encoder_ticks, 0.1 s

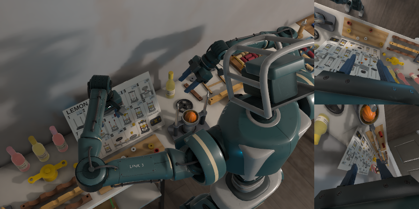R joints 85 40 -81 122 86 -55 6, 397 12 320, 16 65 -75, -97 24 0, 56. L joints 121 73 -110 110 101 -96 41, 401 362 334, 0 0 -100, -9 100 0, 62. Torso joints 483. Base. Camera -245 538 1321, 50 -30 -81, -53 -85 -1
3016,2505,1124,3433,3023,1421,2116,56,3420,2876,795,3294,3199,957,2511,62,483,0,0,2048

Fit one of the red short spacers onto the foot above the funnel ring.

3019,2506,1125,3442,3019,1420,2124,56,3424,2882,797,3303,3199,954,2514,62,483,-10,0,2048
